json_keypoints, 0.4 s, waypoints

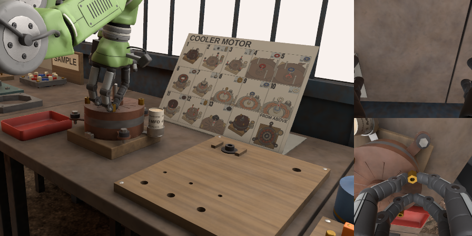R 366 26 101, -10 14 -99, -82 -58 0, 7, tips 18 -12 147, 18 11 146, -18 6 146, -18 -5 146. L 522 358 125, 0 0 -100, -31 95 0, 126, tips 19 86 139, 18 -86 139, -18 -86 139, -18 86 139. Base. Camera 81 -681 307, 54 79 -30, 83 -55 6
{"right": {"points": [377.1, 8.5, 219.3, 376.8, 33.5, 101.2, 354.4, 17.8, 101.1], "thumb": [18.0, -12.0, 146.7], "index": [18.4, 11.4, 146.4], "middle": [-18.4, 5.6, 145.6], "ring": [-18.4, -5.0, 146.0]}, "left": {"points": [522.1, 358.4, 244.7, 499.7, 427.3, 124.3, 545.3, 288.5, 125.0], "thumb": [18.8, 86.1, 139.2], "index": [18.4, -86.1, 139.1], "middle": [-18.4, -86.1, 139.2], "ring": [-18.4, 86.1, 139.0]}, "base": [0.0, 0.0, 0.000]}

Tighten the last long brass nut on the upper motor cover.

{"right": {"points": [372.9, 7.6, 220.6, 389.4, 23.7, 102.4, 370.6, 30.5, 102.4], "thumb": [18.1, 1.6, 140.5], "index": [18.4, -8.2, 136.8], "middle": [-18.4, -11.5, 136.3], "ring": [-18.4, 13.1, 136.5]}, "left": {"points": [523.1, 357.2, 244.7, 500.1, 426.8, 124.8, 545.8, 288.0, 124.6], "thumb": [18.8, 86.7, 138.9], "index": [18.4, -86.7, 139.3], "middle": [-18.4, -85.4, 139.7], "ring": [-18.4, 86.5, 139.1]}, "base": [-0.3, -0.3, 0.000]}
